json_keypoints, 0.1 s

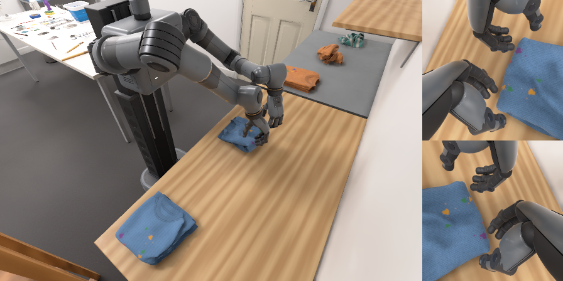R 524 24 91, -32 -16 -93, 83 43 -36, 39, tips 17 19 123, 26 75 125, 6 75 124, -15 75 121. L 538 158 92, -27 23 -93, -71 61 36, 39, tips 17 -19 123, 26 -75 124, 6 -75 125, -15 -75 121. Camera 719 -583 733, -38 57 -73, 85 53 -3
{"right": {"points": [562.0, 43.5, 202.8, 499.3, 10.8, 101.4, 548.3, 36.6, 80.2], "thumb": [16.9, 19.1, 123.4], "index": [26.1, 74.7, 124.5], "middle": [5.6, 75.0, 124.1], "ring": [-15.1, 74.9, 120.8]}, "left": {"points": [570.7, 130.1, 204.2, 517.5, 176.4, 102.7, 559.4, 140.1, 81.5], "thumb": [17.2, -18.9, 123.3], "index": [26.1, -74.9, 124.5], "middle": [5.6, -74.6, 124.8], "ring": [-15.1, -74.6, 121.1]}}

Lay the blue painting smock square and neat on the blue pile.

{"right": {"points": [573.5, 49.3, 190.9, 508.1, 16.1, 91.4, 557.1, 41.0, 68.6], "thumb": [17.0, 18.9, 123.5], "index": [26.4, 74.7, 124.5], "middle": [5.6, 75.1, 124.1], "ring": [-15.5, 74.9, 120.8]}, "left": {"points": [581.8, 121.9, 192.4, 526.0, 169.1, 92.6, 568.2, 133.5, 70.0], "thumb": [17.3, -18.7, 123.4], "index": [26.4, -74.9, 124.4], "middle": [5.6, -74.7, 124.7], "ring": [-15.4, -74.6, 121.1]}}
